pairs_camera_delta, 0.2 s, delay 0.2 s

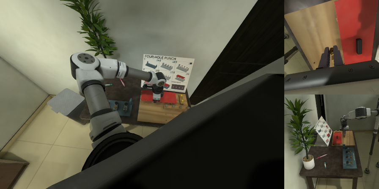R 98 47 723, 0 60 80, 10 -80 60, 11. Camera 704, 0 -60 -80

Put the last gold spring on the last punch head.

position x=-107 y=+14 z=-10 rotation rx=-0.1 ry=-0.2 rz=+0.1 grip=-4
